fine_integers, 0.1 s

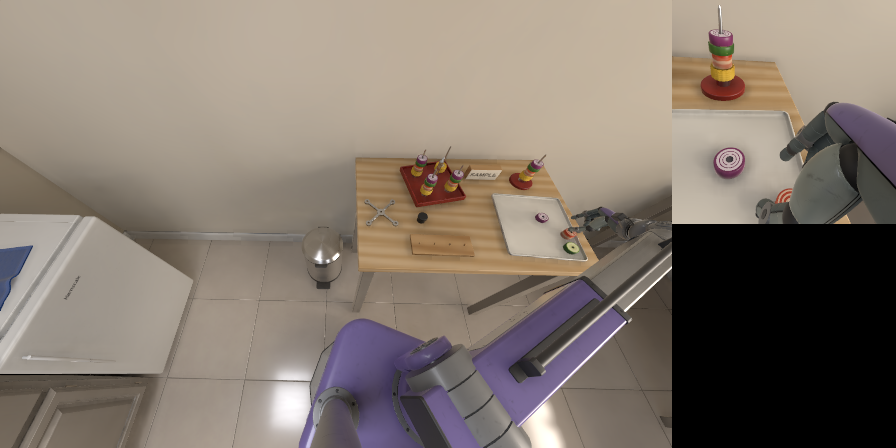R 751 -430 74, 10 43 -90, 97 -23 0, 23, tips 15 18 123, 15 77 123, 7 36 86, -8 32 78, -18 32 70. Base. Camera 20 194 811, 49 19 -85, 36 -93 0
75071,-43027,7429,-22055,-17474,-5150,2339,1532,1824,12261,1538,7709,12317,663,3617,8631,-848,3172,7797,-1841,3240,7022,0,0,0

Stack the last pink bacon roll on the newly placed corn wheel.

74383,-45197,5549,-22230,-17276,-5160,2383,1521,1827,12259,1526,7649,12323,661,3627,8649,-848,3161,7758,-1776,3280,7010,-1,0,-2
